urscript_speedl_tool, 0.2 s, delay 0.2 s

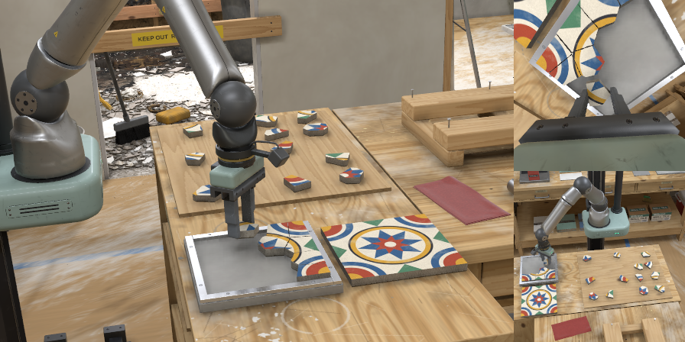R -62 658 1357, 0 100 0, -48 0 -88, 41. Base. Camera 723, -2 38 92, 100 5 0

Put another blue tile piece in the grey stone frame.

speedl(in_tool([0.004, -0.010, 0.032, 0.00, 0.00, 0.00]), a=5)
rq_move(185)
set_base([0.000, 0.000, 0.00])
